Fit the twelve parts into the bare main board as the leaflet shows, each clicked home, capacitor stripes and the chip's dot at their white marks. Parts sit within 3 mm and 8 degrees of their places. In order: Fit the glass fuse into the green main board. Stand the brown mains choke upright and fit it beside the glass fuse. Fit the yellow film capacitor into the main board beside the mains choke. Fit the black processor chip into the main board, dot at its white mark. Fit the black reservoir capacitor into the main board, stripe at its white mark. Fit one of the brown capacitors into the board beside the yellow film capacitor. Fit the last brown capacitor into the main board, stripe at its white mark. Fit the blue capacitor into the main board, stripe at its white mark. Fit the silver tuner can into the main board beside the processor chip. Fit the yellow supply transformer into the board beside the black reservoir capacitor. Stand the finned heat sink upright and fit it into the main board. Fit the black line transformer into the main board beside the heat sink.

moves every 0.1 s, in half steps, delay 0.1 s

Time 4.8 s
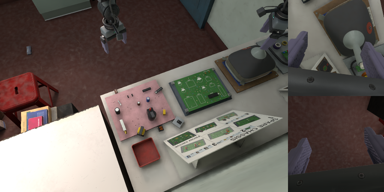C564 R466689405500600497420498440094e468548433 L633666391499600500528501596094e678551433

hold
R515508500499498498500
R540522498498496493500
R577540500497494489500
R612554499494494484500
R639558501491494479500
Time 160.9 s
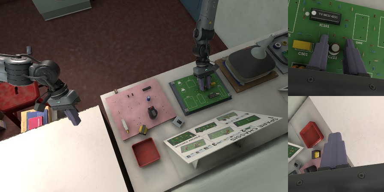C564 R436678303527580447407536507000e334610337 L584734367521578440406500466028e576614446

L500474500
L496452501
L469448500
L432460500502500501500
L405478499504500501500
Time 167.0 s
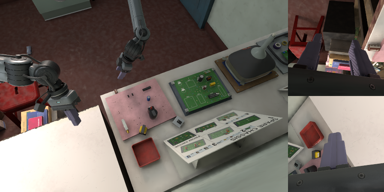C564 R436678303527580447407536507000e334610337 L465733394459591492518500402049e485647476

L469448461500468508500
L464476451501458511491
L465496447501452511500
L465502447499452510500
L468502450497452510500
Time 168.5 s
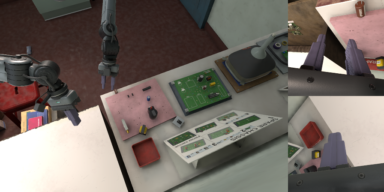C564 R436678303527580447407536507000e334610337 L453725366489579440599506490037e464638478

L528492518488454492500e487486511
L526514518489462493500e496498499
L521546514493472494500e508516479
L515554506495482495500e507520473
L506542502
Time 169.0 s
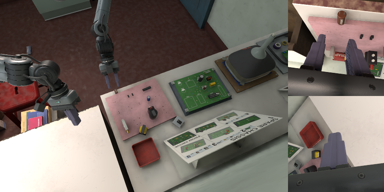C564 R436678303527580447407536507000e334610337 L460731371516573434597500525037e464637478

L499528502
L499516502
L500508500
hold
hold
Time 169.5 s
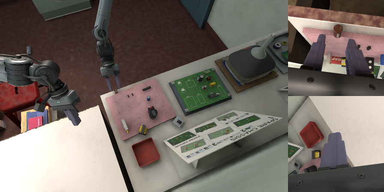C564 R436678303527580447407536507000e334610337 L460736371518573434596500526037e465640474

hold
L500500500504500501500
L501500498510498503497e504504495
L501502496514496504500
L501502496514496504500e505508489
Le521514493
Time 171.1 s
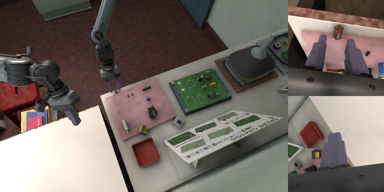C564 R436678303527580447407536507000e334610337 L461737369516586452595500532034e468644469

hold
hold
L501502498500498500491
L501504496500494500500
L502510494501494498500
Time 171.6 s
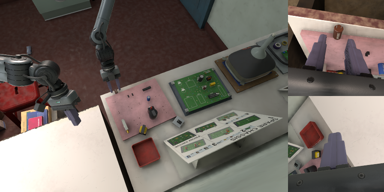C564 R436678303527580447407536507000e334610337 L461737369516587453595500532034e468644468

L502518494501496498500e509510484
L502524499500496500500e519514484
L504524501e518510488
L500514500
hold
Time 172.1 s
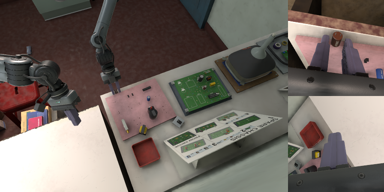C564 R436678303527580447407536507000e334610337 L462742368518587454593500536025e470646464

hold
L500500500500500500475
L500500500
hold
hold
hold
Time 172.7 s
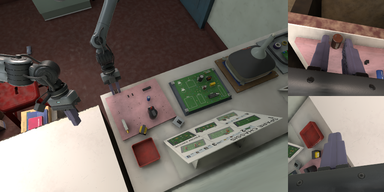C564 R436678303527580447407536507000e334610337 L462742368519587453593500536021e470646464

hold
hold
hold
Le517508498
Le543520493
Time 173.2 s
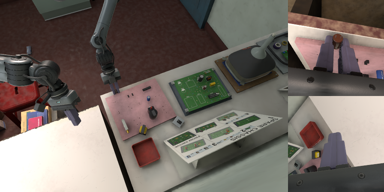C564 R436678303527580447407536507000e334610337 L461742368518587453593500536014e470646464

L501500498e561524490
Le565524482
Le566522479
Le563518476
Le562516471
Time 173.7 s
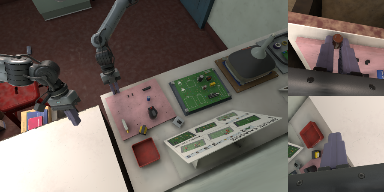C564 R436678303527580447407536507000e334610337 L461742368519586453593500536014e485652460

Le558512468
Le558510464
Le554508461
Le553504458
L500480500e543500472
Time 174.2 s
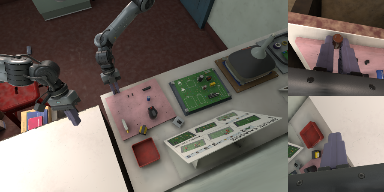C564 R436678303527580447407536507000e334610337 L461742368519586453593500536014e501656450

L500452500e531500492
L500426500
L499408498500500500500
L490402485500498508500
L473408470498496516500e501500480
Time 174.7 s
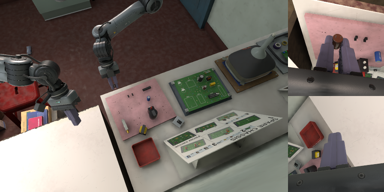C564 R436678303527580447407536507000e334610337 L461724368517587453593501536014e510656446

L454430448495492528500
L437460427493488540500
L431480427498484547500
L432488438506482547500
L453500460517478538500
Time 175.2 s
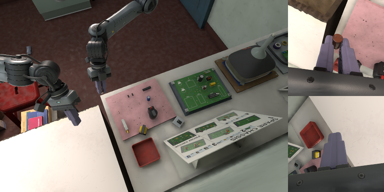C564 R436678303527580447407536507000e334610337 L446711352493588452583531546014e504656446

L479512478528472526500
L513520491532466511500
L543522501531464494500
L569520504526464482500
L584516504521462475500
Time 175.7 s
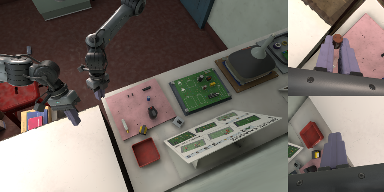C564 R435678303527580447407536507000e334610337 L448715348494596473561525575014e490655442

L595510501517462469500
L601502496509462467500
L605498495503462466500e589470396
L605496493500462463500e585460403
L600514492499466465500e549468435
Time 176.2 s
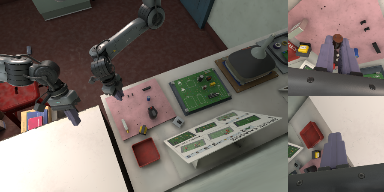C564 R436678303527580447407536507000e334610337 L474716348530594486533504594014e510652416

L586542495500472469500
L554570498499482481500
L521586498498492491500
L503580503
L498558501
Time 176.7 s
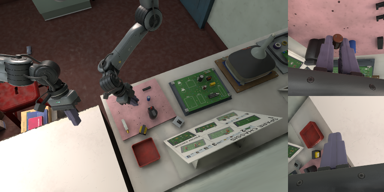C564 R436678303527580447407536507000e334610337 L490732347550586494514499599014e506651412

L500532500
hold
hold
hold
L501500498
L500504500
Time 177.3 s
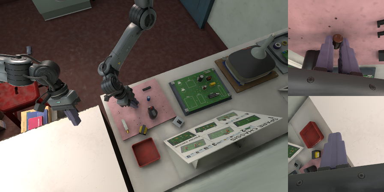C564 R436678303527580447407536507000e334610337 L490738347550586493515500599014e500652415

L500508500
L500508500
L500506500
L500506500
L500508500
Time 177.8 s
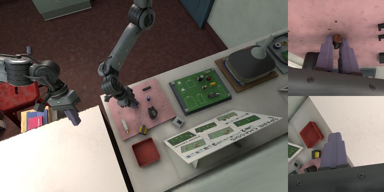C564 R436678303527580447407536507000e334610337 L490740347550586492515500599014e499652415

L500500500
hold
hold
hold
hold
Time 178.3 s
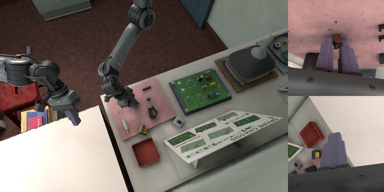C564 R436678303527580447407536507000e334610337 L490740347550586492515500599014e499652415

hold
hold
L500500500500500500514
hold
L499500502
hold
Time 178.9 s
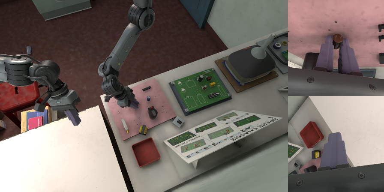C564 R436678303527580447407536507000e334610337 L490740347550586492515500599014e499652415

hold
hold
hold
L501482498
L501454498
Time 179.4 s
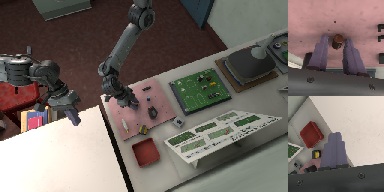C564 R436678303527580447407536507000e334610337 L490740347550586492515500599028e499652415

L503426497
L502406494500502500500
L503406480501516496500e586464434
L510420455505536489504e573460439
L513444435505552483500
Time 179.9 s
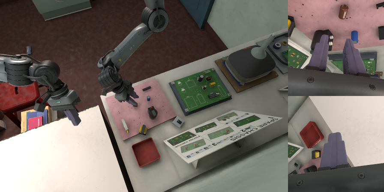C564 R436678303527580447407536507000e334610337 L490719345550586489521500598028e515647406

L511470420501562480506
L511486416498566479500
L512488412493568479507
L506490417492570483500
L499494427495570486500
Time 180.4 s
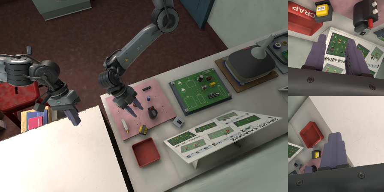C564 R435678303527580447407536507000e334610337 L493711323550576459570491571035e523643402

L489500441500572485500
L479504455504572486500
L475508464506570485500e538490514
L471508469504570485500e537484502
L474508474504570485500e538482498
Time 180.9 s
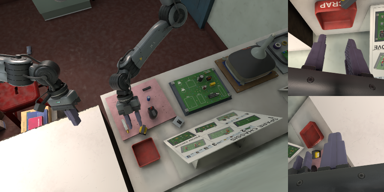C564 R436678303527580447407536507000e334610337 L489711308524572434597478512035e532643407

L475512485504572486500e539478494
L477514502505572489500e543474495
L480518521510570492500e545472494
L484520537514570495500e544468489
L488520544516572494500
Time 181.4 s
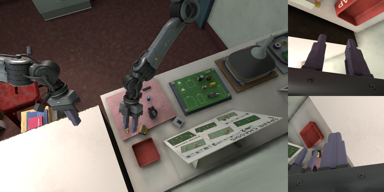C564 R436678303527580447407536507000e334610337 L483714307488574434580468449035e543637406

L493516556518572496500
L500508568518570501500
L512500584521568506500
L523492598525568509500
L531496606528566510500
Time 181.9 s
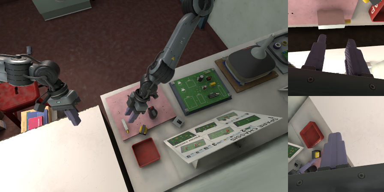C564 R436678303527580447407536507000e334610337 L482717324454582467529478407035e553626402

L535508607530562510500e507460460
L527536582525548509500
L516570542514524504500
L502574517506510502500
L498552506
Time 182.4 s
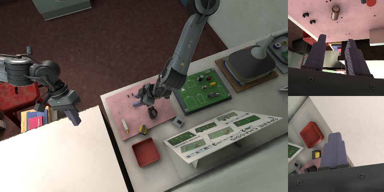C564 R436678303527580447407536507000e334610337 L489725346442581509484499401035e552621394

L502532499
L502518499
L499510502
hold
hold
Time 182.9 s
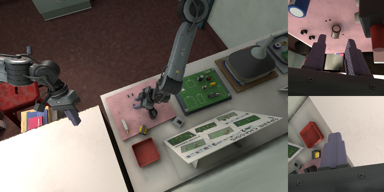C564 R436678303527580447407536507000e334610337 L489734347442581511482500402035e545625391

hold
hold
hold
L501500498
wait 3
L501512502502496501500
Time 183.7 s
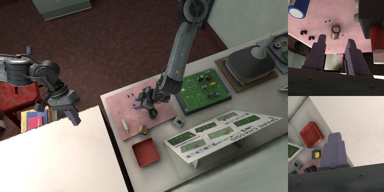C564 R436678303527580447407536507000e334610337 L489734347442581511482500402035e545625391

L500524506502494501500
L498524506500496500500
L499520502
hold
L500504500
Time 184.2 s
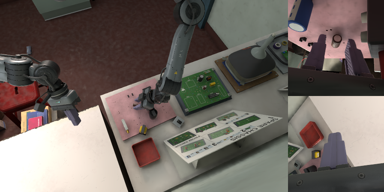C564 R436678303527580447407536507000e334610337 L489739348442581509485501401035e542627392

hold
L500500500500500500465
hold
hold
hold
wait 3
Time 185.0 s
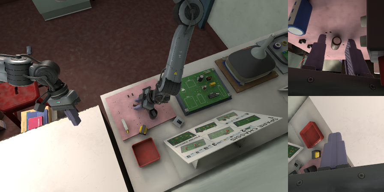C564 R436678303527580447407536507000e334610337 L489739348442581509485501401035e542627391

hold
hold
hold
hold
hold
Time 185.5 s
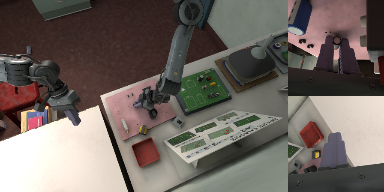C564 R436678303527580447407536507000e334610337 L489739348442581509485501401014e542627391

hold
Le505488491
Le508482486
Le506482485
L498496499
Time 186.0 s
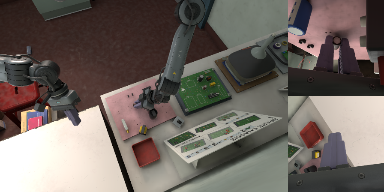C564 R436678303527580447407536507000e334610337 L489739348442581509485501401014e542625390

L500472500
L500444500
L504420499e560452508
L502402501e562442509
L501394498e557442511
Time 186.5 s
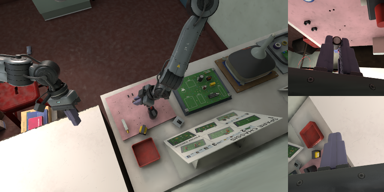C564 R436678303527580447407536507000e334610337 L489725347442581509485500401014e552618390

L502396494498500499500e550446514
L508406477487494494500e548450521
L518424455475486487500e544458529
L532472434460478479500e531484531
L550518424452472470500e518510534
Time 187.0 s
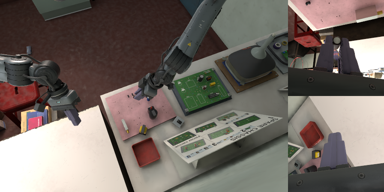C564 R436678303527580447407536507000e334610337 L492701340449585493492487401014e566603396

L574536435454466463500e513520535
L597538456464464457500
L612534483477464454500
L617530505487464455500
L614526529497466458500
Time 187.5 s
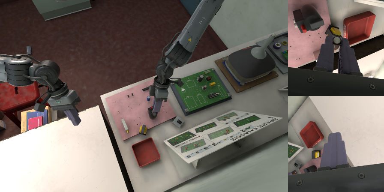C564 R436678303527580447407536507000e334610337 L516709328491588454510455411014e570606404

L612522545505468460500e505504514
L602520559512470464500e501506511
L595516569516470465500e500514516
L590514581519472468500e497522520
L587512584522472471500e494528521
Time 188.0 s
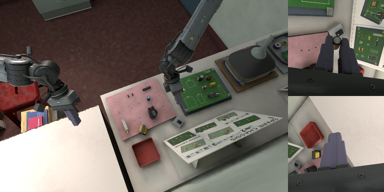C564 R436678303527580447407536507000e334610337 L545713343534587465520457412014e572608409

L582508589526472474500e488534520
L570504592527472476500e483538516
L555502586526476480500e481534507
L538500573523482485500e483524495
L528500564520484489500e489496466
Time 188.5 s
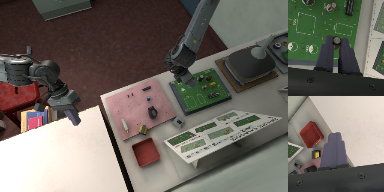C564 R436678303527580447407536507000e334610337 L563714366557582494533471410014e569616415

L524498565521484491500e491458425
L527492568524484490500e489442410
L530488572524482490500e484448423
L529488583525480490500e480460437
L531486593528476489500e479470449
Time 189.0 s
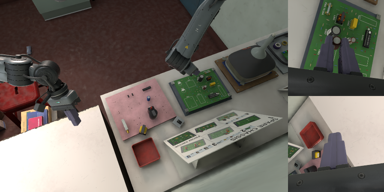C564 R436678303527580447407536507000e334610337 L570712384563575517544484412014e567606399

L531482598530474488500e479482461
L530482595528474487500e481492472
L524486579524478490500e488498484
L517490559519484493500e492502492
L511494536512490495500e495502496
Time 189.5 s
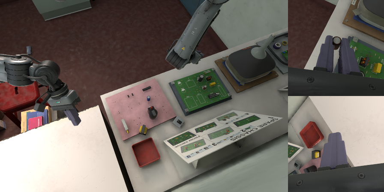C564 R436678303527580447407536507000e334610337 L578708407563562547561498421014e563601390

hold
hold
hold
hold
B502495500
B505484500
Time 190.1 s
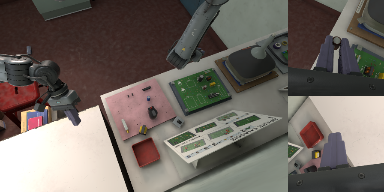C564 R436678303527580447407536507000e334610337 L579708410563559551563500422014e562602389

B509469501
B513457501
B516449501
B518446501
B517448501
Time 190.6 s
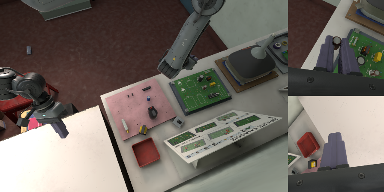C564 R424678289527580447407536507000e322610322 L566708396563559551563500422014e550602375

B515454501
B512463501
B508475501
B503490501
hold
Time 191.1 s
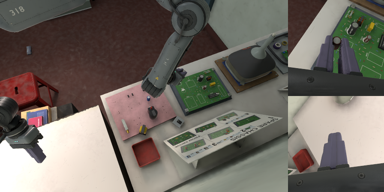C564 R408678269527580447407536507000e306610303 L550708377562559551563500423014e534602357

hold
hold
hold
hold
hold
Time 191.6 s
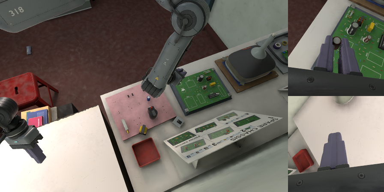C564 R408678270527580447407536507000e306610303 L551708378562559551564500423014e534602357

hold
L500512500
L500526500
L499538498
L499546498
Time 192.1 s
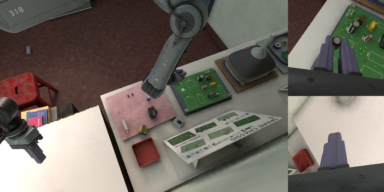C564 R408678270527580447407536507000e306610303 L551710378562559551564500423014e533604357

L501550498
L501550498
L501544498
L498536499e486532513
L500526500e494524515
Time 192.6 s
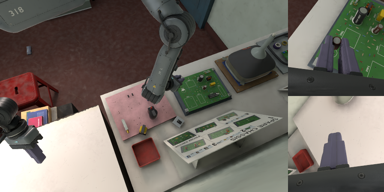C564 R408678270527580447407536507000e306610303 L551724378562559552564500423014e526615357

L501516502e497512512
L500508500e498506508
L500504500
L500502500
hold
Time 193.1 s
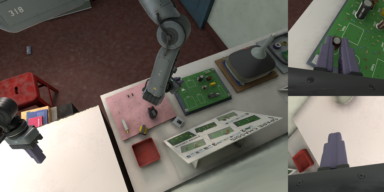C564 R408678270527580447407536507000e306610303 L551728378562559551564500423014e525619360

hold
L500504500499494502500
L501506498498488501500
L501506498498484499500
L500508500499484502500
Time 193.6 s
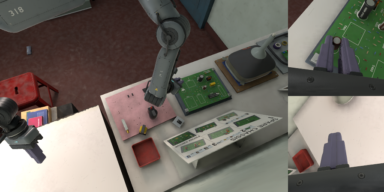C564 R409678270527580447407536507000e306610303 L551729377559560554568499427014e525619360

L500508500499486502500
L502506501500486500500
L500508500
L499508498
L500510500
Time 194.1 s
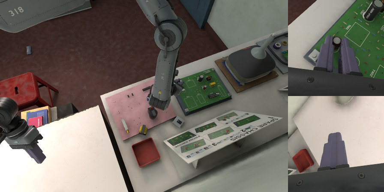C564 R408678270527580447407536507000e306610303 L551731377552560561576500435014e523622361

L500512500
L498510499498500501500
hold
hold
hold
